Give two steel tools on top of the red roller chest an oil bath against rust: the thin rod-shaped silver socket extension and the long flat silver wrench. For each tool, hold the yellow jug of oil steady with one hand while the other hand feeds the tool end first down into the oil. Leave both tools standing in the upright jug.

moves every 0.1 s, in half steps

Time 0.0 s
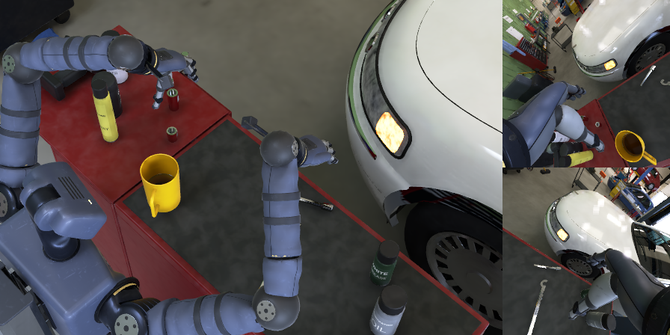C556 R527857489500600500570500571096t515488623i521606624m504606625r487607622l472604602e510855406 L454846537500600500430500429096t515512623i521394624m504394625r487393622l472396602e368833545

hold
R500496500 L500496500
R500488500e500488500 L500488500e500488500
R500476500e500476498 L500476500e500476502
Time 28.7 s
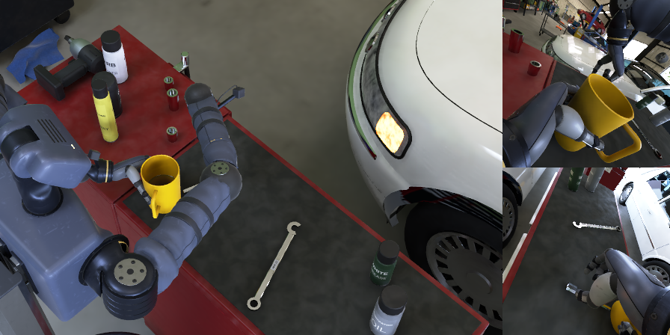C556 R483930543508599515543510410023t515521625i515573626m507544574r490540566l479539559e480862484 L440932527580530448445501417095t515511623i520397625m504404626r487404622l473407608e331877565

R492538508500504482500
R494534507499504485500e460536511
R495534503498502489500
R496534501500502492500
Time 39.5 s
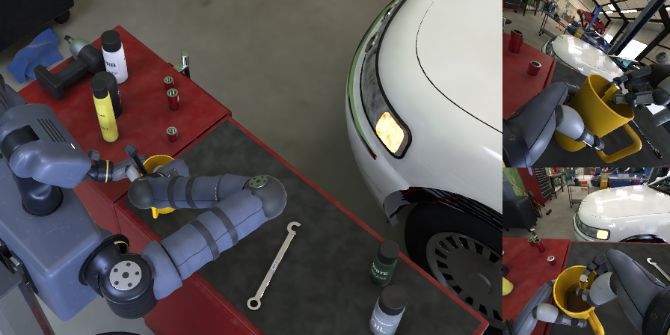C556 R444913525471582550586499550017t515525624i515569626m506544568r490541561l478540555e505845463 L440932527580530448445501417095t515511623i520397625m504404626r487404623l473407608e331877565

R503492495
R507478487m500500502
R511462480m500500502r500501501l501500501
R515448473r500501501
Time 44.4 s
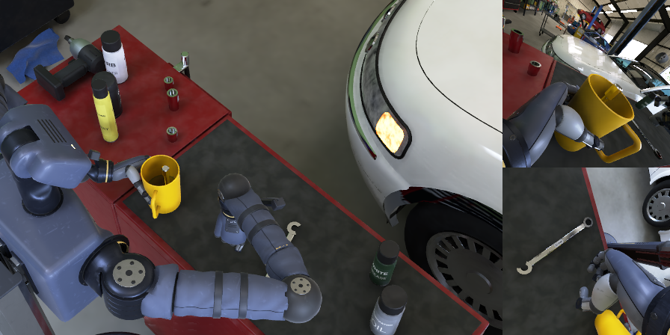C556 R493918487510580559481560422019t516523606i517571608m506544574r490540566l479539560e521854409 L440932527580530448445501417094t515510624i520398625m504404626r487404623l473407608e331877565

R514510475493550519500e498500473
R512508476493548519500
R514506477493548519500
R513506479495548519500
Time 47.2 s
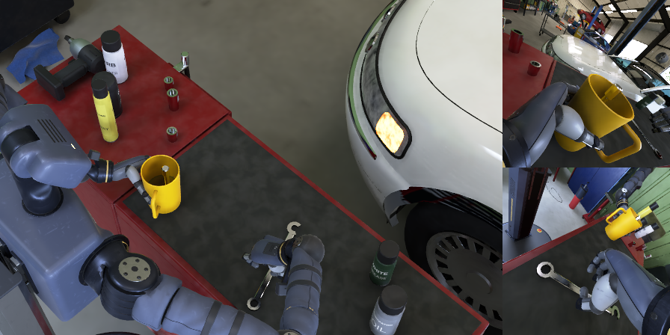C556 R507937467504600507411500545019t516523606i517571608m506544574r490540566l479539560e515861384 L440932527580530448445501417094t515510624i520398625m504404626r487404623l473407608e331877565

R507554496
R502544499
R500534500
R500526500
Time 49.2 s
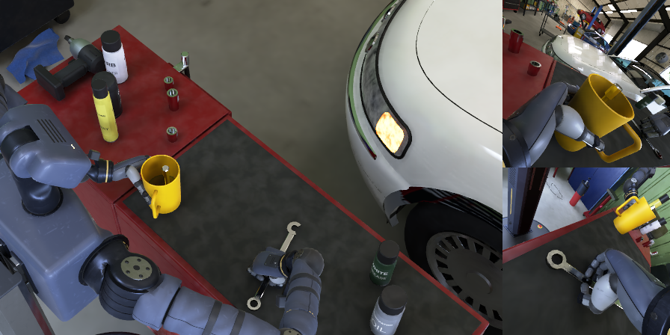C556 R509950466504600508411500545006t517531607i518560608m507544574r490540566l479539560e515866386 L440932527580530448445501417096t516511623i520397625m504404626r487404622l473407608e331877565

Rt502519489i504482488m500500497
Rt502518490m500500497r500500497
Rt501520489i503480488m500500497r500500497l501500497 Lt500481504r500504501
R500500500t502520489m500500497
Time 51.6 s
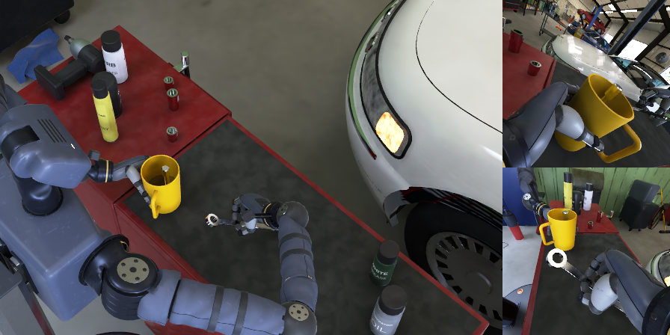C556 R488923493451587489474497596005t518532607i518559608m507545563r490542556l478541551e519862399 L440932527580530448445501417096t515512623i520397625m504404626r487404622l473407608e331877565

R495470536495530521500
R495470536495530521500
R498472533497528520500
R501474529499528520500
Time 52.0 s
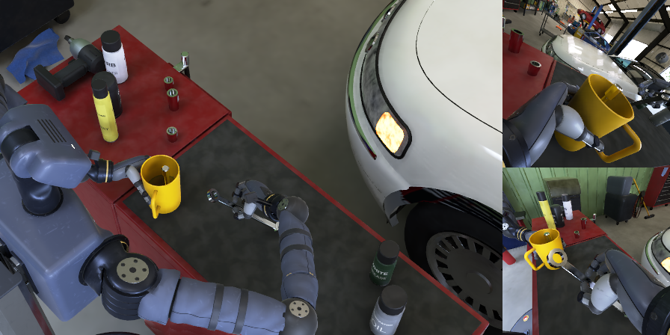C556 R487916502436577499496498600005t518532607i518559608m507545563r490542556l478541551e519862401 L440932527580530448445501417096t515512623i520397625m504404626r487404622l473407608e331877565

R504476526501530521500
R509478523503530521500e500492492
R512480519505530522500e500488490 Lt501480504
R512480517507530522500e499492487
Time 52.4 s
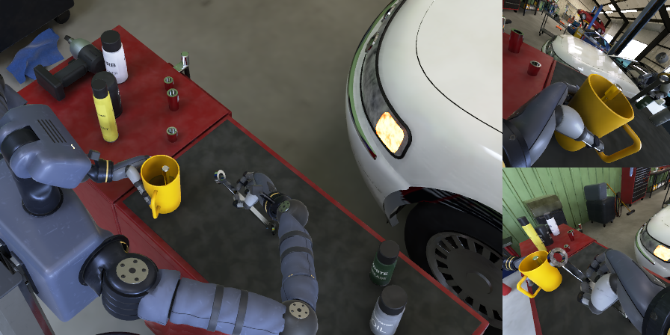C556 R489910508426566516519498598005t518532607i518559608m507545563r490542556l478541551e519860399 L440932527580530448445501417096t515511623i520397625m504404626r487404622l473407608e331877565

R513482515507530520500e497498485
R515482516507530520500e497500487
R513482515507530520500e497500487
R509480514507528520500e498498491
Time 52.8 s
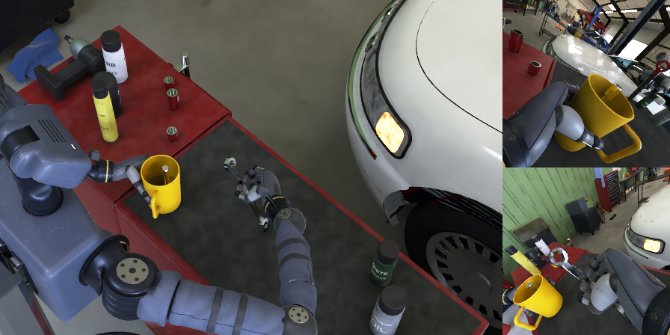C556 R491906512423552537542497591005t518532607i518559608m507545563r490542556l478541551e519860396 L440932527580530448445501417094t515510624i520398625m504404626r487404622l473407608e331877565

R500470516509526523500e499494494
R487456519509520523500e501490502
R466440521505504520500
R446424520504490515500
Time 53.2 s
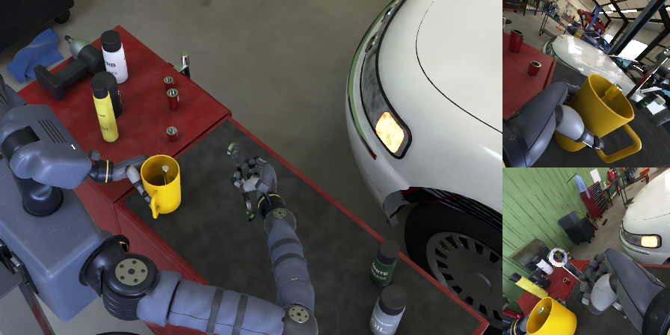C556 R488896517421536549553501585005t518532607i518559608m507545563r490542556l478541551e519858396 L440932527580530448445501417094t515509624i520398625m504404626r487404622l473407608e331877565

R436418517505484512500e509452531
R435418515505482512500e508446533
R430422516505480512500e505450538 Le501496502
R424428517505480512500e504456544
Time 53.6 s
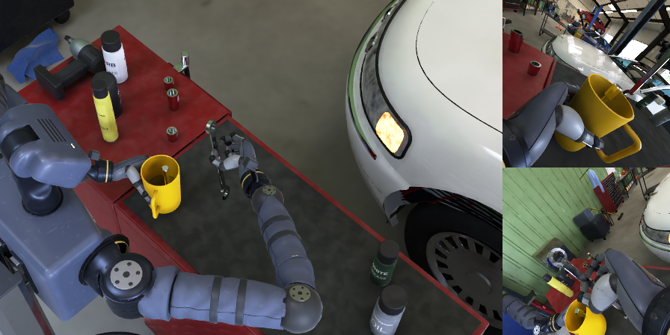C556 R473878520412527540541501591005t518532607i518559608m507545563r490542556l478541551e521847403 L440932527580530448445501417094t515510624i520398625m504404626r487404622l473407608e331877565

R417436519504482509500e503468548
R411444520504484509500e502478550
R408456521504484509500e501492556
R407466521504486509500e497506563
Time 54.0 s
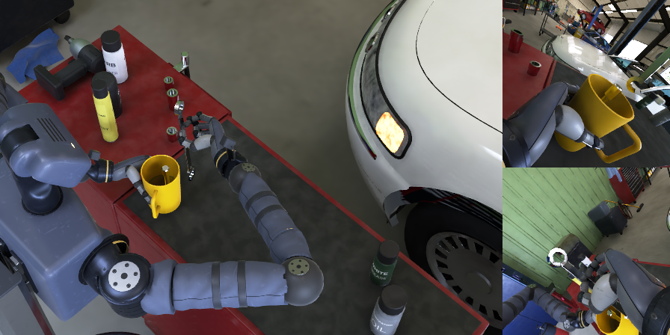C556 R454865524406519528529501596005t518532607i518559608m507545563r490542556l478541551e521842415 L440932527580530448445501417094t515510624i520398625m504404626r487404622l473407608e331877565

R409476519502488507500e495520565
R416484517503490505500e497528557
R435490513503494505500
R457494508
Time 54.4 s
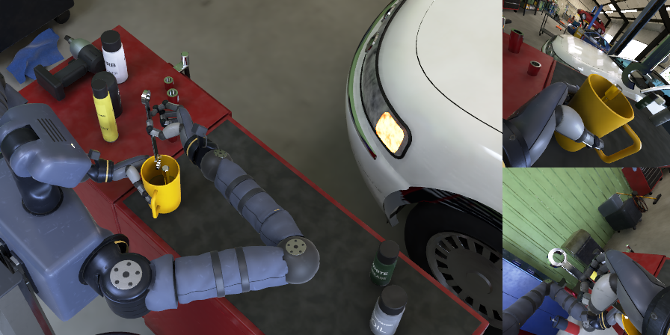C556 R436861528403514521521500598005t518532607i518559608m507545563r490542556l478541551e520847428 L440932527580530448445501417094t515510624i520398625m504404626r487404622l473407608e331877565

R479496501
hold
hold
hold
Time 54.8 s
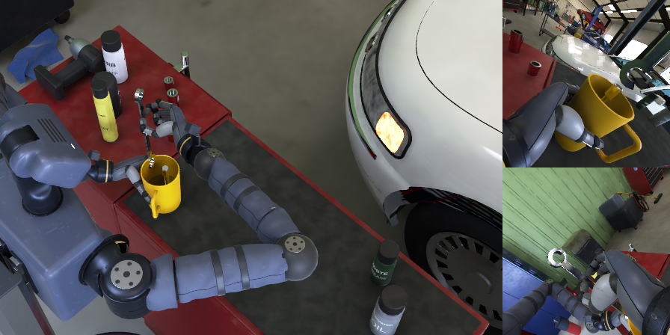C556 R433861528403514521521500598005t518532607i518559608m507545563r490542556l478541551e520848430 L440932527580530448445501417094t515509624i520398625m504404626r487404622l473407608e331877565

R498516501500498498500
R496534501
R492552500501500496500
R491562502501500494500
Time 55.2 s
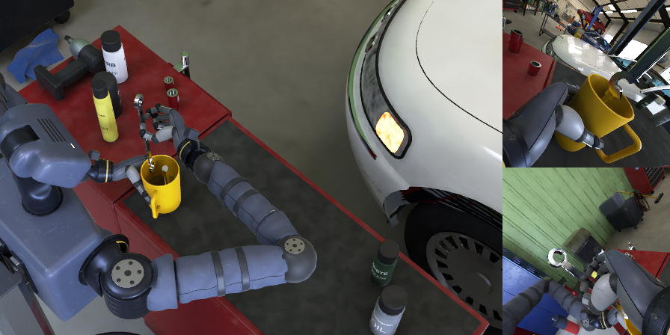C556 R432868529403516521521499598005t518532607i518559608m507545563r490542556l478541551e519853431 L440932527580530448445501417094t515509624i520398625m504404626r487404622l473407608e331877565

R491568502502500492500
R491568502500500492500t500520488i504480486r500501500l500501500
R490568500499500494500
R490566500501500494500
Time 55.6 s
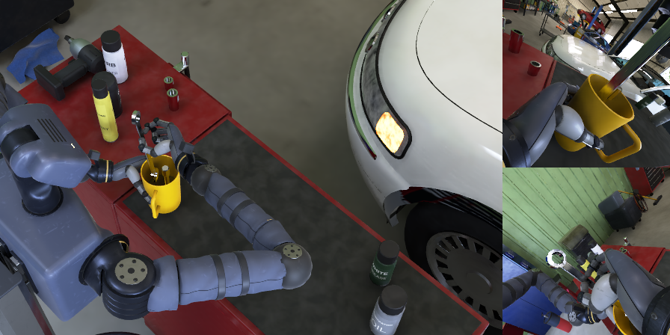C556 R430881529404520520520498598005t518532607i519559608m507545563r490542556l478542551e518864432 L440932527580530448445501417094t515509624i520398625m504404626r487404622l473407608e331877565

R492562500502500492500
R492556500
R494548501499500496500
R494536501499500496500
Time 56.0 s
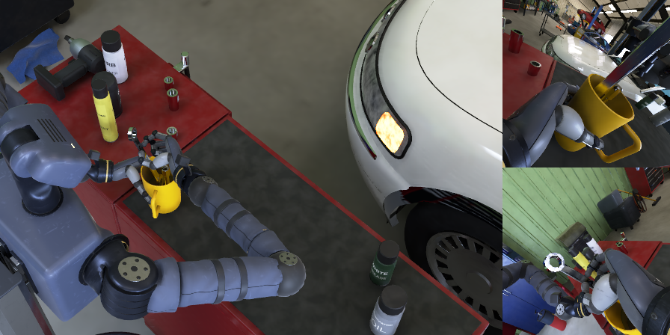C556 R428896530405524520520496598005t517532607i519559609m507545563r490543556l478542551e515873433 L440932527580530448445501417094t515509624i520398625m504404626r487404622l473407608e331877565

R496528501501500496500
R498524500
R498520500500500498500
R498516500
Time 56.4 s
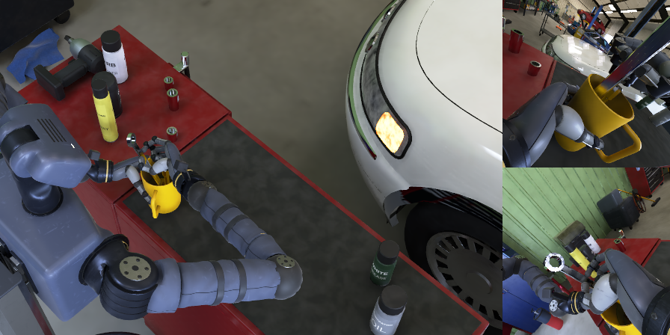C556 R428901530406526521520496598005t517532607i519559609m507545563r490543556l478542551e514877433 L440932527580530448445501417094t515509624i520398625m504404626r487404622l473407608e331877565

R498510500
hold
hold
hold
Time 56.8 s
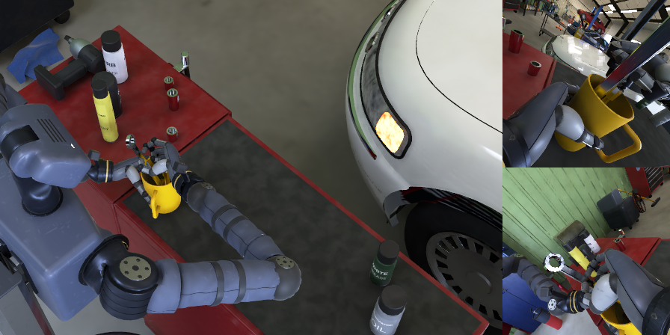C556 R427903530406526521520496598005t517532607i519559609m507545563r490543556l478542551e514878433 L440932527580530448445501417094t515509624i520398625m504404626r487404622l473407608e331877565

Rt501511495i501489494 Lr500504501
Rt499500500i500499500
Rt500498500i500501500
Rt501496501i501503500
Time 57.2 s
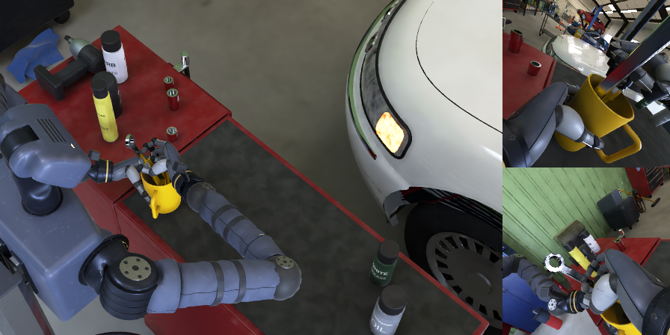C556 R427903530406526521520496598005t516532607i519559609m507545563r490543556l478542551e514878433 L440932527580530448445501417094t515509624i520398625m504404626r487404623l473407608e331877565

Rt500496500i500505499
R500500500t500493501i499510500m500499505r500500503l501498502
Rt500496500i498508499m500498507r500499504l500499503
Rt501498499i499505500m500499509r500498507l500498506
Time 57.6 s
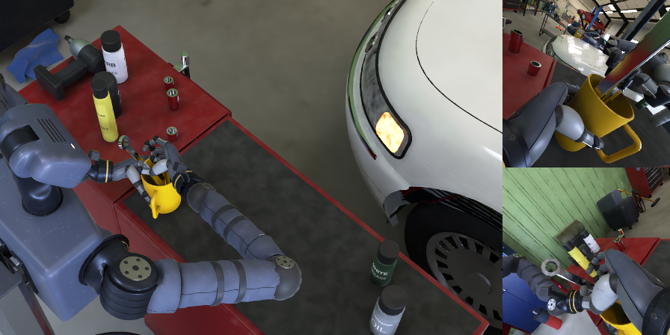C556 R427903530406526521520496598016t516525608i518568608m507543567r490542558l479541553e514878433 L440932527580530448445501417094t515509624i520398625m504404626r487404623l473407608e331877565

Rl500499503
Rt500500499m500501504r500500503
R507496498r500500502l500500502
R520492495r500500502
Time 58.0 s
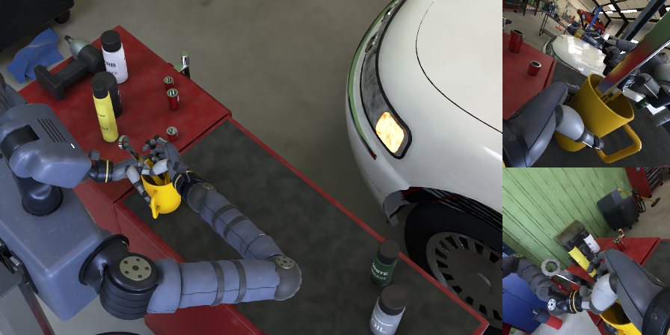C556 R428903530406526521520496598017t517525607i518569608m507544573r490541563l478540556e514877433 L440932527580530448445501417093t515509624i520398625m504404626r487404623l473407608e331877565

R535486492m500500501
R550478489r500500502l501500502
R557476487r500499501
R559476487
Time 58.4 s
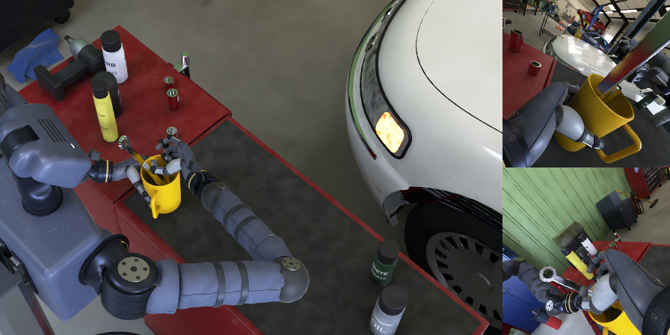C556 R438899528406526521520496598017t517525607i518569608m507544574r490541566l479540559e517869427 L440932527580530448445501417094t515509624i520398625m504404626r487404623l473407608e331877565

R550480489l500499501
R535484492
R520492495
R509496498
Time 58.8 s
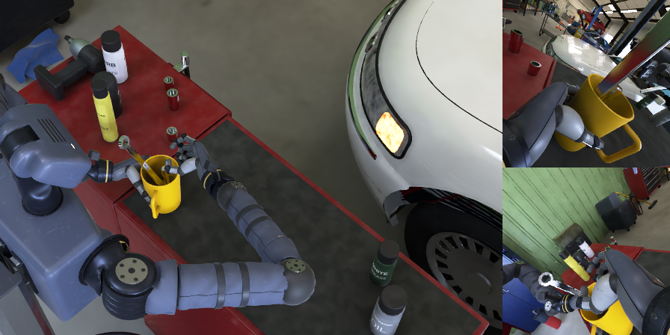C556 R446895526406526521520496598017t517525607i518569608m507544574r490540566l479539560e520863423 L440932527580530448445501417094t515509624i520398625m504404626r487404623l473407608e331877565

hold
hold
R517496498 Lt501487503i500506501m500509499r500502500
R538492495 Lt500496501i500502500m500503500r500501500
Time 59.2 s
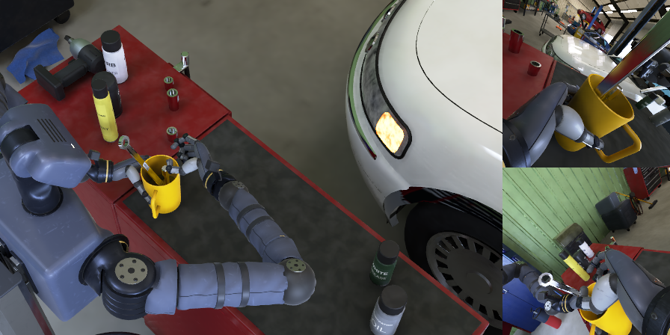C556 R448895526406526520520496598017t517525607i518569608m507544574r490540566l479539560e520862423 L440932527580530448445501417093t515510624i520398625m504404626r487404623l473407608e331877565

R562486490 Lt500501500i500499500m500499500r500499500l500499500
R579482488 Lt500502498i500497499m500498500r500498500l500498499
R585480490 Lt500504498i500496499m500497500r500497500l500497499
R580480491e503474478 Lt500504498i500497499m500496500r500496500l500495498
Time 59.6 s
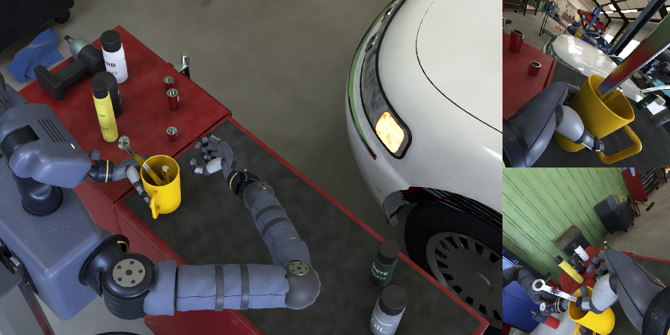C556 R463891523406526521520496598017t517525607i518569608m507544574r490540566l479539560e521854417 L440932527580530448445501417096t515512622i520396625m504402626r487402623l473407608e331877565

R563484493 Lt500508496i500493496m500486496r500487496l499488494
R541492493 Lt500505498i501491495r500487496l499484490
R519494496 Lt500502499i501494497m500490496r501490496
L497500503i501496497r501495498l499491494
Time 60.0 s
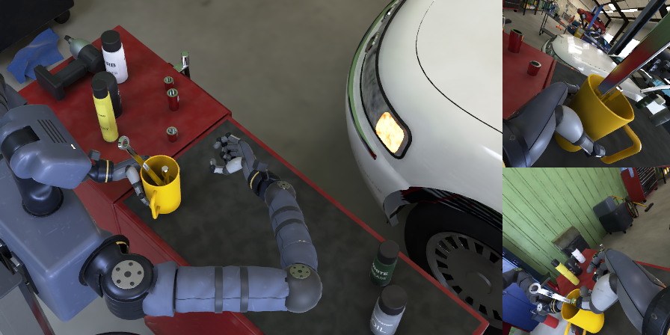C556 R473889522406526520520496598017t517525607i518569608m507544574r490540566l479539560e521852415 L440932527580530448445501417096t515519619i521391623m503389623r487388619l473394601e331877565

L485494511i500497498
L469488519i500497498
L451480531i500496498l500499499
L437474538
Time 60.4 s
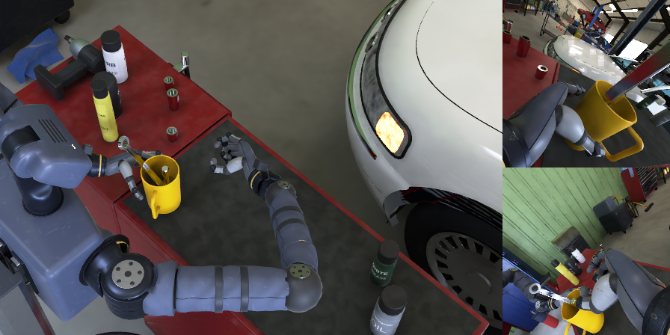C556 R474889522406526520520496598017t517525607i518569608m507544574r490540566l479539560e521852415 L434929531580531448445500416096t515518620i521392623m503387622r488386618l472389598e324872563

R500500500 L432464541t500501500
R500500500 L436452542
L446440536
L458436527
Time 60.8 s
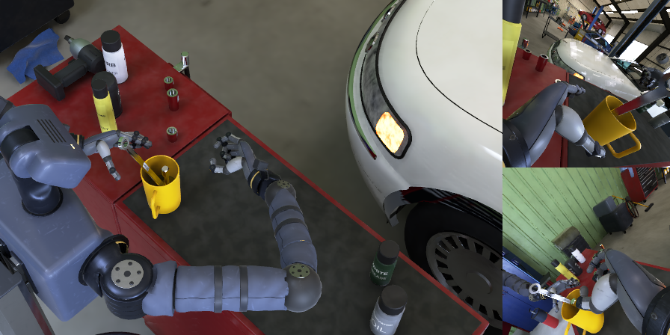C556 R473889522406526520520496598017t517525607i518569608m507544574r490540566l479539560e521852415 L420919540580531448445500416096t515519620i521391623m503387622r488386618l472391599e307858557

L473446518
L483464510
L493482504
L500494502
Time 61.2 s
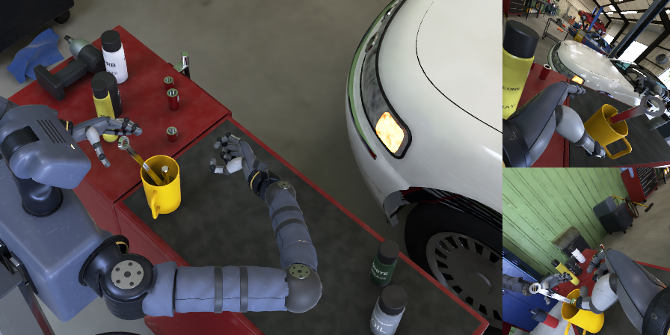C556 R473889522406526520520496598017t517525607i518569608m507544574r490540566l479539560e521852415 L415911543580531448445501417096t515519620i521391623m503387622r488386618l472391599e300851551

hold
hold
hold
hold
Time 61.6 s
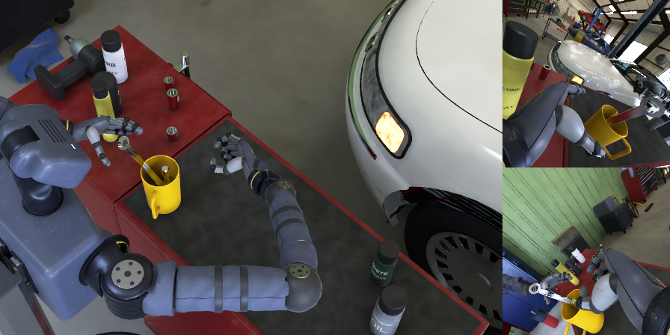C556 R474889522406526520520496598017t517525607i518569608m507544574r490540566l479539560e521852415 L416910543580531448445501417096t515519620i521391623m503387622r488386618l472391599e301851551

hold
hold
hold
hold
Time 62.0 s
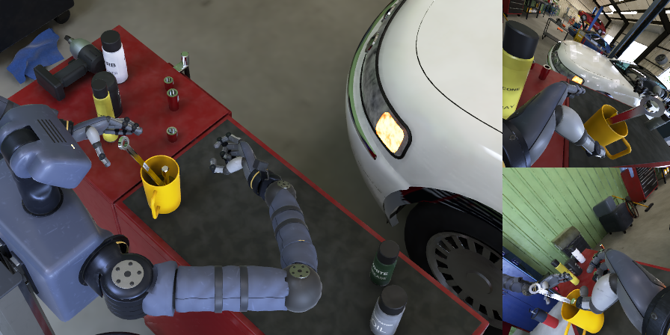C556 R474889522406526520520496598017t517525607i518569608m507544574r490540566l479539560e521852415 L415910543580531448445501417096t515519620i521391623m503387622r488386618l472391599e301851551

hold
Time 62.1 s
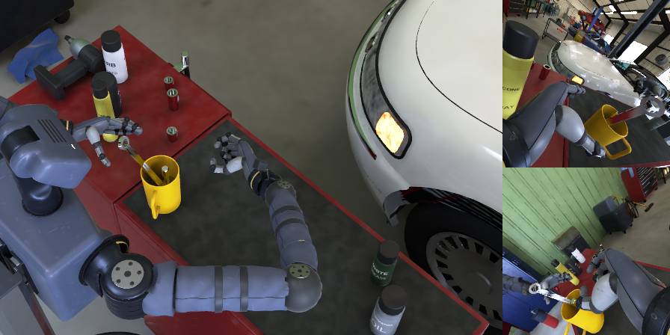C556 R474889522406526520520496598017t517525607i518569608m507544574r490540566l479539560e521852415 L416910543580531448445501417096t515519620i521391623m503387622r488386618l472391599e301851551

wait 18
Li500496498
done
